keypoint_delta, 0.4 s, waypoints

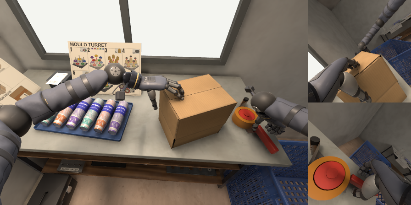R 492 556 379, 3 100 -1, 100 -3 8, 46, tips 15 16 124, 21 77 125, 4 77 125, -12 78 122, -28 79 109. L 54 400 393, 49 87 -3, -87 49 -5, 96, tips 15 10 124, 21 -100 126, 4 -104 126, -12 -105 121, -28 -102 103. Base. Head 4 46. Camera 1391, 0 72 70, 100 0 0

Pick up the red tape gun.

R500522500512500501487501499t500506500i501493500m500492500r500491500l500492500 L501509501504494499483514498t500500500i501511502m500510502r499500500l500499500 B500500500
